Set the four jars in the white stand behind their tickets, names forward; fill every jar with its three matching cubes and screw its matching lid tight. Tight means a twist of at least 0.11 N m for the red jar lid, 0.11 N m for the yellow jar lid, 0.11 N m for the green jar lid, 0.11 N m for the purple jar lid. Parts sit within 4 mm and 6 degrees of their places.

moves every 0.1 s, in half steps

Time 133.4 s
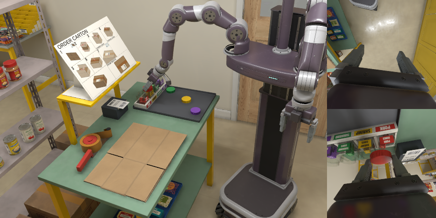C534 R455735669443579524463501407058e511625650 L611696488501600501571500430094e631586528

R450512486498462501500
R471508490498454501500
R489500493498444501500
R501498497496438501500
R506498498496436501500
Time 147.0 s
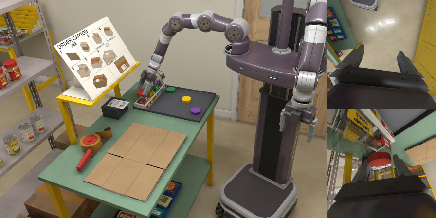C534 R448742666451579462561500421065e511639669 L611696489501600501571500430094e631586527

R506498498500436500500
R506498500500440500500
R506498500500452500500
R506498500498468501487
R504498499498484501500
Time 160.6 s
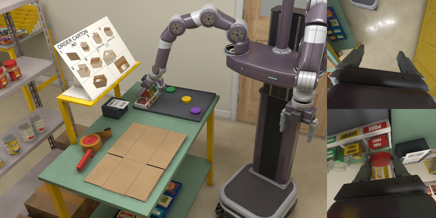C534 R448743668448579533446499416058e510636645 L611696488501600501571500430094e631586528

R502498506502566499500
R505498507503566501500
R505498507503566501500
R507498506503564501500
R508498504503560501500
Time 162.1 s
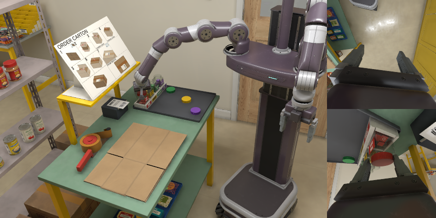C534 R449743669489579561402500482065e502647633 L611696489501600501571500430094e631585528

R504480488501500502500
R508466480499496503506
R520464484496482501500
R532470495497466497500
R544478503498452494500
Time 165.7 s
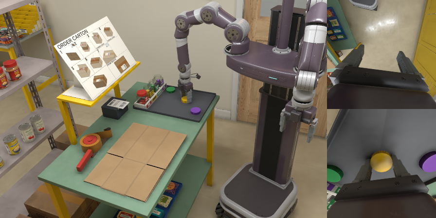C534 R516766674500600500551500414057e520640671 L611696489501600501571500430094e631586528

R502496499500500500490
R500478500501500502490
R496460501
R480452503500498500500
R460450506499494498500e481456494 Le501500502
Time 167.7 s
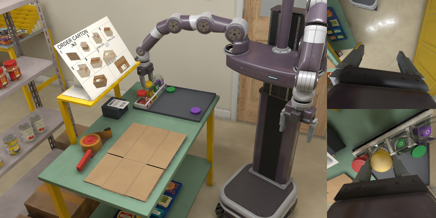C534 R457738684501600500564499577057e508640663 L611696489501600501571500430094e631586528

hold
hold
hold
R503498501500500500500
hold
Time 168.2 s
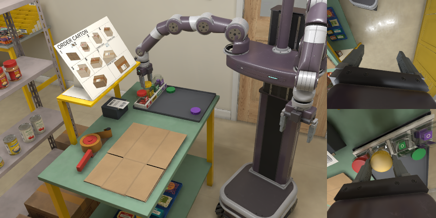C534 R456739684500600500563500578057e508640663 L611696489501600501571500430094e631586528

hold
hold
R503510501500500500506
R503524501
R501522502501510502500
R501514502501522502500
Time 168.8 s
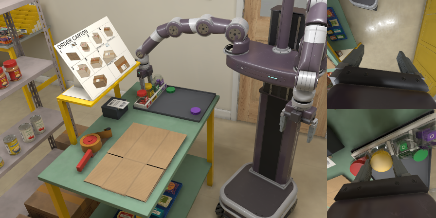C534 R456742684500600500565500576058e508645663 L611696489501600501571500430094e631586528

R504506500501546502500
R504506500500572500500
R503506501499594498500
R504506500502608499500
R504506500502614499500
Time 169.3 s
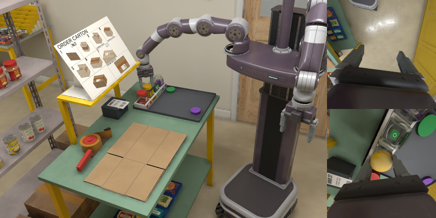C534 R456743684500600500599500514058e508645663 L611696488500600501571500430094e631586528

R504506500500614500500
R506506500500614500500
R506506500499616498500
R506506498499616498500
R506506498501616497500
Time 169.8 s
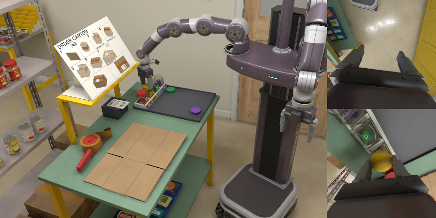C534 R456743684499600500558500419058e508645663 L611696488501600501571500430094e631586528

R506506498502614499500
R506506498500614500500
R506506498500616500500
R505506496500614500500
R505506496500614500500
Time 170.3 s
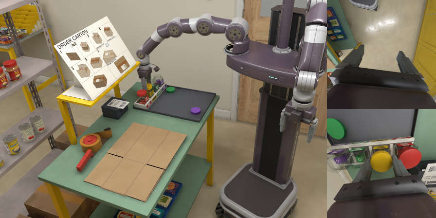C534 R456743684499600500455500411058e508645663 L611696489501600501571500430094e631586528

R505506496499616498500
R505506496499616498500
R503506497500614500500
R503506497500614500500
R503506497500614500500
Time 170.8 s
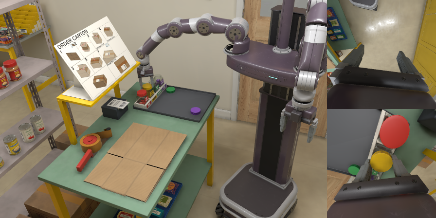C534 R456743684499600500401499488058e508645663 L611696489500600501571500430094e631586528

R503506497500614500500
R503506497499614498500
R502504499499608498500
R504504499500594500500
R503504497500570500500
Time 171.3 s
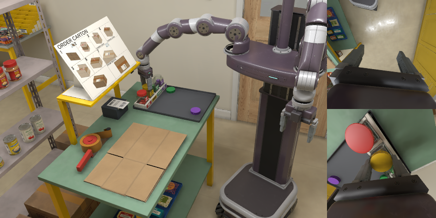C534 R456743684499600500447500585058e508645663 L611696489500600501571500430094e631586528

R501504497499548498500
R501504497499524498500
R503504497500508500500
hold
hold
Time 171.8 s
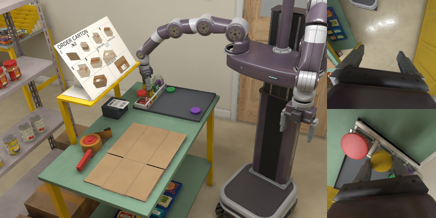C534 R456743684500600501467499594058e508646662 L611696489500600501571500430094e631586528

R502504499499500498510
R502504499499500498507
R502498499500496500500
R506486498498478501500
R506476500498454501500
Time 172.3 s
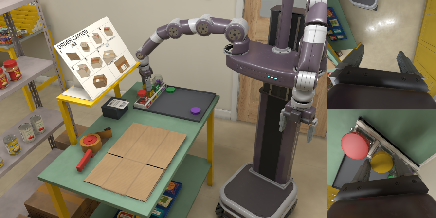C534 R456743683500600500460500592065e508645662 L611696489501600501571500430094e631586528

R504474500498430501500
R504482500500412500500
R503490501500402500500
R502496499498396501500
R502496499498394501500
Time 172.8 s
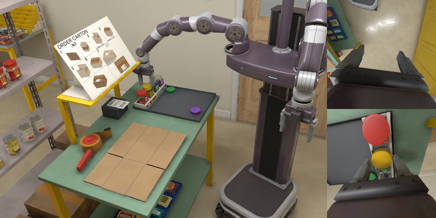C534 R456740684500600500409500541065e508642662 L611696489501600501571500430094e631586528

R504496500498394501500
R504496500500394500500
R504498500500394500500
R502498499499394498500
R502498499497394499500
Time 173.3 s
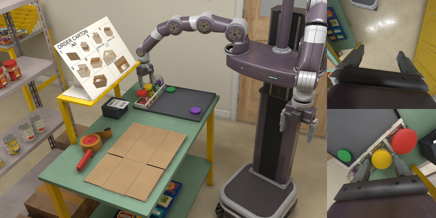C534 R457740684500600500423500436065e508642662 L611696489501600501571500430094e631586528

R502498499498394501500
R503498501498394501500
R503496501500394500500e496494501 Le501500502
R503496501500396500500
R504498499498394501500
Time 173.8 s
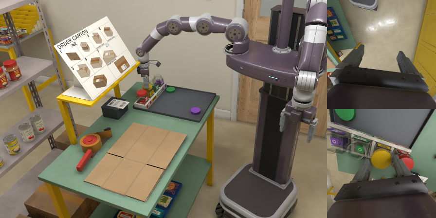C534 R456739684500600500514500401065e508641663 L611696489501600501571500430094e631586528

R504498499498394501500
R502498499500394500500
R502498499500394500500
R504500500498394501500
R503502501498396501500
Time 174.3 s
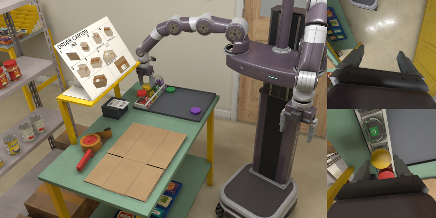C534 R456740684501600500587499451065e508642663 L611696489501600501571500430094e631586528

R503510501500404500500
R504514499501418502500
R502512499499440503500
R502506499500460500488
R503502501500480500500
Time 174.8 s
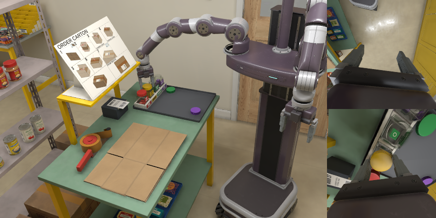C534 R456743684500600500596500528058e508645663 L611696489501600501571500430094e631586528

hold
hold
R504500500500504500500
R504500499500522500500
R504500499500546500500
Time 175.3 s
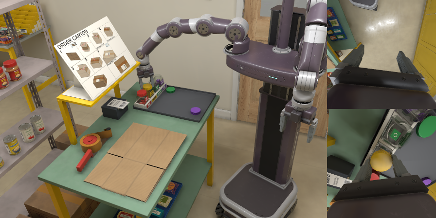C534 R456743684500600500597500524058e508645663 L611696488501600501571500430094e631586528

R504500500500570500500
R504500500500590500500
R504500500502602499500
R504500499502606499500
R504500499502606499500
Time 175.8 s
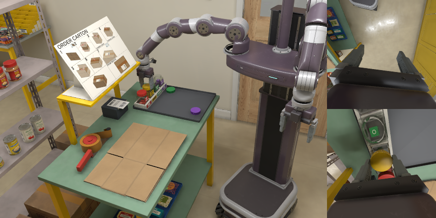C534 R456743684500600500583500444058e508645663 L611696489501600501571500430094e631586528

R504500499500608500500
R504502500500608500500
R504502500500608500500
R504502499502608499500
R504502499502608499500
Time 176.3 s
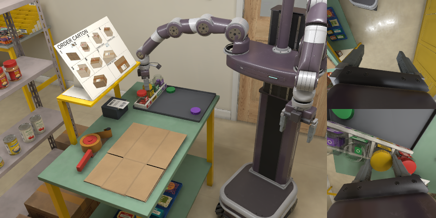C534 R456743684500600500495500400058e508645663 L611696489501600501571500430094e631586528

R504502499500606500500
R504502499500606500500
R504502499500608500500
R504502499500608500500
R504502499499608498500
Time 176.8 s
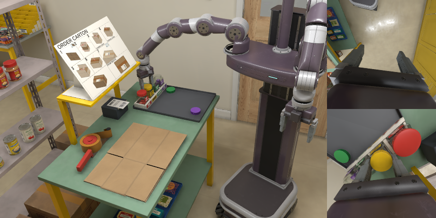C534 R456743684499600500413499451058e508645663 L611696489501600501571500430094e631586528

R504502499499608498500
R504502499502608499500
R504502499502606499500
R504502499500606500500
R504502499500606500500
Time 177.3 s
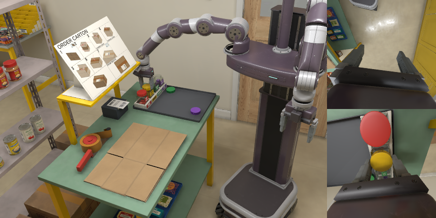C534 R456744684499600501412499548058e508645663 L611696489501600501571500430094e631586528

R504502499499598498500
R504502499499586498500
R504502499500566500500
R504502499501548502500
R504500499500528500500
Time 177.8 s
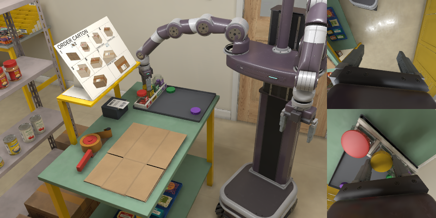C534 R456744684500600500462500592058e508646663 L611696489501600501571500430094e631586528

R504500499
hold
hold
R502500499500504500510
R502500499500504500507
hold
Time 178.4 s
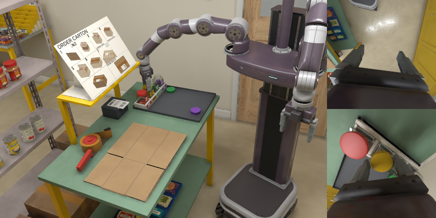C534 R457744684500600500465500594068e508646663 L611696489501600501571500430094e631586528

hold
R504488500
R504470500500498500500
R508466504500484500500
R516478509500464500500
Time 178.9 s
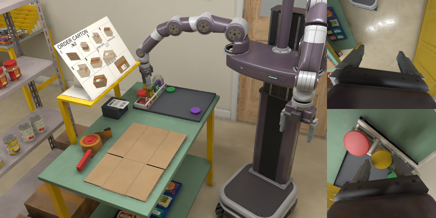C534 R457740684500600500461500592065e508641663 L611696489501600501571500430094e631586528

R526490514498442501500
R533496520498420501500
R539496524500406500500
R541496525500400500500
R541496525497398499500
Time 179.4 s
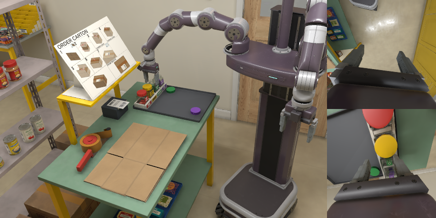C534 R464739689499600500412499548065e511635667 L611696489501600501571500430094e631586528

R541498525497398499500
R543498525500398500500
R542498527500398500500
R541502525499398498500
R541508523499398498500
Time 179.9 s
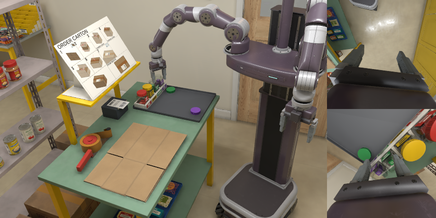C534 R477739697500600500416500446065e516631673 L611696489501600501571500430094e631586528

R539514524498398501500
R539524524498398501500
R536532523500398500500
R535542521500398500500
R535546519500400500500
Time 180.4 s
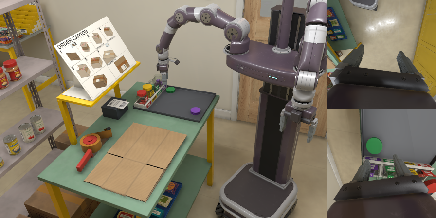C534 R486748703500600499498499400065e519635679 L611696489501600501571500430094e631586528

R534546517501406502500e505530524 Le501500502
R527538516501422502500e503526520
R519528510500444500500e504522511
R513516506500466500500
hold
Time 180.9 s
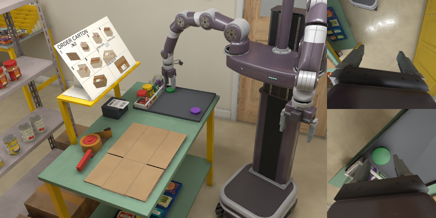C534 R492757707500600499559499419065e521642683 L611696489501600501571500430094e631587528

hold
hold
hold
hold
R502518499500500500506
R502536499
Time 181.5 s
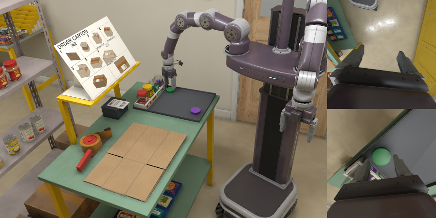C534 R492759707501600500559499420071e521644683 L611696489501600501571500430094e631587528

R500538500
R500530500501500502460
R500516500501500502460
R502506499500500500460
R502504499500500500490
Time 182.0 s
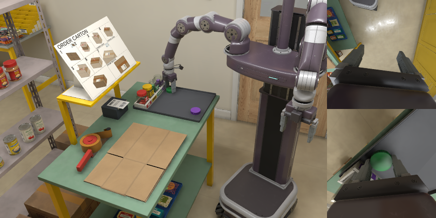C534 R492765707500600500559500420057e521650683 L611696488500600501571500430094e631587528

R502500499500500500490
R502484499499498498490
R499460496499494498500
R493436488500478500500
R486420480500456500500
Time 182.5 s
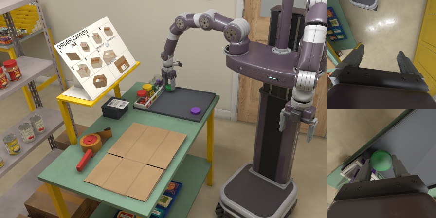C534 R492760707500600500563500422057e520642682 L611696489501600501571500430094e631587528

R475414473499434498500e498460488 Le497492492
R467420468497416499500
R458434473498408501500
R451450482498406501500
R443468491498406501500
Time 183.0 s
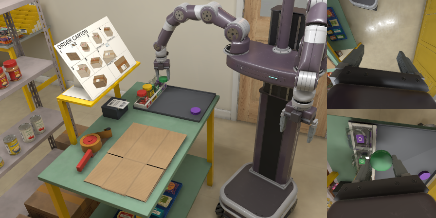C534 R481739699500600500600500492057e518629674 L611696488501600501571500430094e631586528

R442484498498408501500
R444498504501414502500
R447504507501424502500
R460504506499442503500
R476504505499462503500e488522502 Le501500502
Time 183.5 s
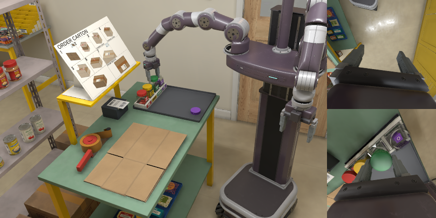C534 R466738700501600500578500563057e514640672 L611696489501600501571500430094e631586528

R491502503501482502500
hold
hold
R502496499500500500500
hold
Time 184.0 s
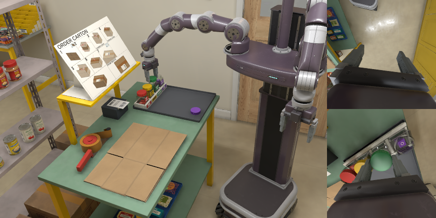C534 R464738700500600500573500569057e512640672 L611696489501600501571500430094e631586528

hold
hold
R503512501500500500506
R504524500500502500500
R504522500501508502500
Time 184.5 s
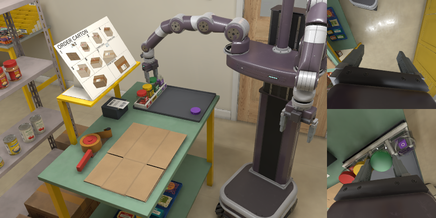C534 R464741701500600501574499568058e512643672 L611696488500600501571500430094e631586528

R504520499501520502500
R506520498498544501500
R507518495497570499500
R507516495498592501500
R506512493498606501500
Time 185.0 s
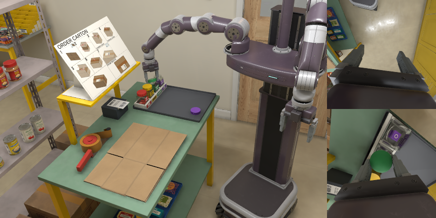C534 R464742701500600501597500525059e512645672 L611696489501600501571500430094e631586528

R506508493498614501500
R504508494500616500500
R503506497500614500500
R501506497500614500500
R504506499500614500500
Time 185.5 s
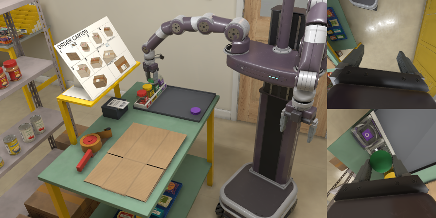C534 R464743701500600500569500428059e513645672 L611696489500600501571500430094e631586528

R502506499500614500500
R504504499500612500500
R506504498500614500500
R506504498500614500500
R506504498500612500500
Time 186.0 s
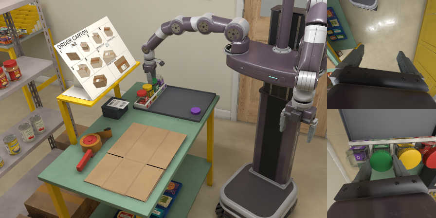C534 R464743701500600501469501405058e513645672 L611696489501600501571500430094e631586528

R506504498500612500500
R506504498498612501500
R503504497498612501500
R503504497500612500500
R503504497500614500500
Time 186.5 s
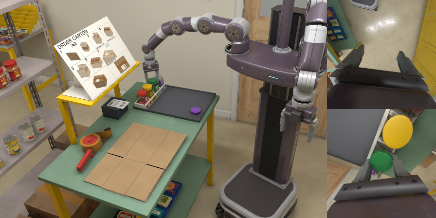C534 R465743701501600500400501492058e513646672 L611696489500600501571500430094e631586528

R501506497501614502500
R501506497503612501500
R499506496503610501500
R499506496501604502500
R499506498501592502500
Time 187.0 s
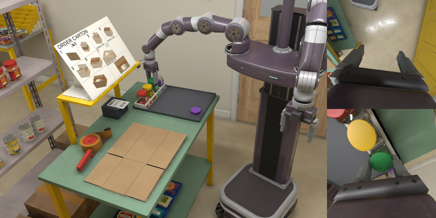C534 R465743700500600500434500575058e513646672 L611696488500600501571500430094e631586528

R500506500500568500500
R498506501500546500500
R498506501503524501500
R500506500503508501500
hold
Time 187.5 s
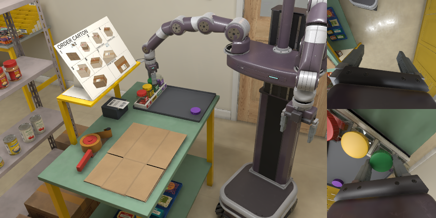C534 R465743700500600500466500594058e513646672 L611696488500600501571500430094e631586528

hold
R498506501500500500510
R498506501501500502507
hold
hold
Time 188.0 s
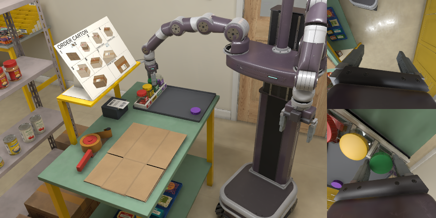C534 R464744701500600500466500594065e513646672 L611696489501600501571500430094e631586528

R504494499500496500500
R504484499500478500500
R502476499500454500500
R503476501500428500500
R503482501498408501500
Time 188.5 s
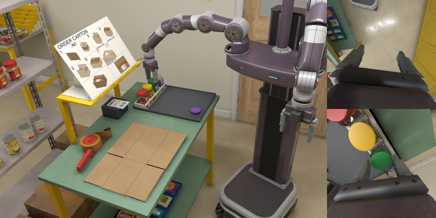C534 R464740701500600500430500571065e513643672 L611696489501600501571500430094e631586528

R502490499498398501500
R504496499500394500500
R502498499500392500500
R503498501498390501500
R504498500497390499500
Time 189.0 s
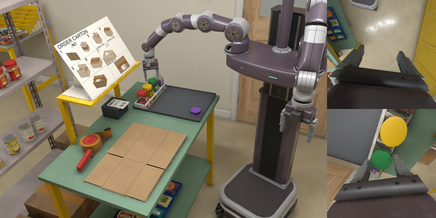C534 R464740701500600500403500477065e513642672 L611696489501600501571500430094e631586528

R504496499500392500500
R502496499498392501500
R503498501498390501500
R503498501500390500500
R502498499500392500500
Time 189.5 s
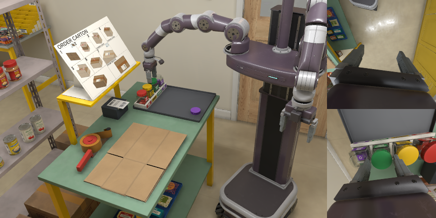C534 R464740701500600500471500404065e513642672 L611696489501600501571500430094e631586528

R502498499498392501500
R504498499498392501500
R504498500500392500500e496494501 Le501500502
R503496501500392500500
R502498499500392500500
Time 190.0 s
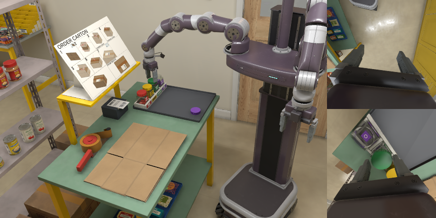C534 R464739701500600500568500427065e512642673 L611696489501600501571500430094e631586528

R502498499498390501500
R504500499498390501500
R504502500500394500500
R503508501500402500500
R502514499498414501500
